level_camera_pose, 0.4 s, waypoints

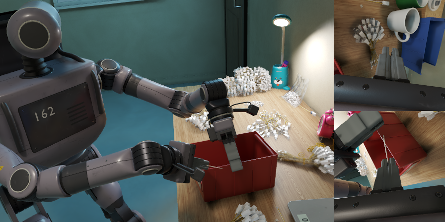R 42 510 694, 60 56 57, -27 81 -52, 1. L 128 509 674, 18 78 -60, -17 -58 -80, 5. Camera 685, -5 44 90, 99 10 0
R510627424560556557473581448001 L532627418518578440483442420005

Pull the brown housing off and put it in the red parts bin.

R510627424560556557473581448000 L541624437553580471493470405000
